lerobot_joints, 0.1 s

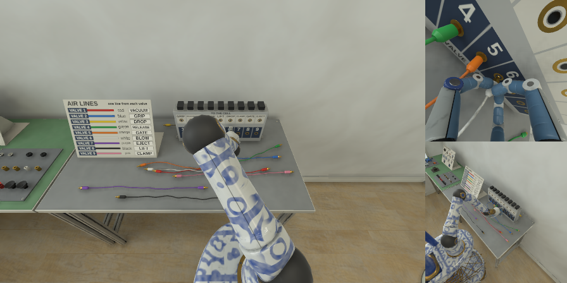R joints -41 53 -37 115 2 -33 97, 673 58 918, 84 -7 -54, 17 -91 38, 1, tips 0 -14 134, 1 0 124, -6 10 132. Torso joints 571. Base. Head 0 48. Camera 18 151 1594, 67 0 -74, 0 -100 0
{"j1.pos": -41.0, "j2.pos": 52.7, "j3.pos": -36.8, "j4.pos": 114.8, "j5.pos": 1.6, "j6.pos": -32.8, "j7.pos": 96.7, "grip.pos": 1, "thumb_x.pos": 0.0, "thumb_y.pos": -13.8, "thumb_z.pos": 134.3, "index_x.pos": 0.8, "index_y.pos": 0.2, "index_z.pos": 124.3, "middle_x.pos": -6.3, "middle_y.pos": 9.5, "middle_z.pos": 131.8, "t1.pos": 570.8, "forward.pos": 0.0, "left.pos": 0.0, "turn_left.pos": 0.0, "pan.pos": 0.0, "tilt.pos": 47.9}

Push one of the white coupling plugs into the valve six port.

{"j1.pos": -40.9, "j2.pos": 53.0, "j3.pos": -36.9, "j4.pos": 113.9, "j5.pos": 1.9, "j6.pos": -32.5, "j7.pos": 96.7, "grip.pos": 0, "thumb_x.pos": 0.0, "thumb_y.pos": 0.8, "thumb_z.pos": 123.8, "index_x.pos": -5.2, "index_y.pos": -2.8, "index_z.pos": 122.3, "middle_x.pos": 6.0, "middle_y.pos": -3.2, "middle_z.pos": 119.0, "t1.pos": 570.9, "forward.pos": 0.0, "left.pos": -0.1, "turn_left.pos": 0.0, "pan.pos": -0.1, "tilt.pos": 47.9}
